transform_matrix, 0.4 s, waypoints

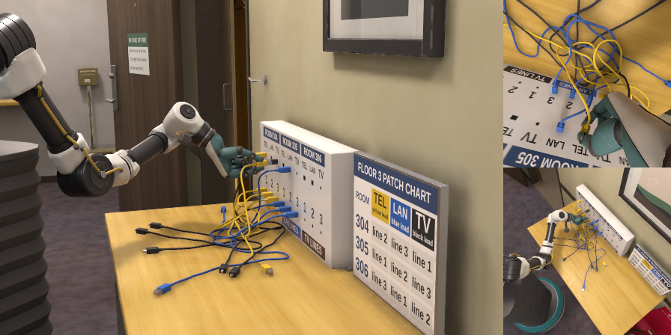R 534 -458 174, 41 -91 -4, 12 10 -99, 1, tips 16 35 123, 16 56 125, 6 45 63, -10 43 56, -22 42 51. Base. Camera -933 -1306 496, 84 50 -19, 51 -86 -2
matrix: -0.904 0.120 0.411 0.534 -0.402 0.095 -0.911 -0.458 -0.148 -0.988 -0.038 0.174; gripper: 0.001; thumb: 0.016 0.035 0.123; index: 0.016 0.056 0.125; middle: 0.006 0.045 0.063; ring: -0.010 0.043 0.056; little: -0.022 0.042 0.051
base: 0.000 0.000 0.000

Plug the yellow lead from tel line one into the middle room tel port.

matrix: -0.897 0.101 0.431 0.554 -0.422 0.102 -0.901 -0.471 -0.135 -0.990 -0.049 0.163; thumb: 0.019 0.060 0.113; index: 0.021 0.030 0.112
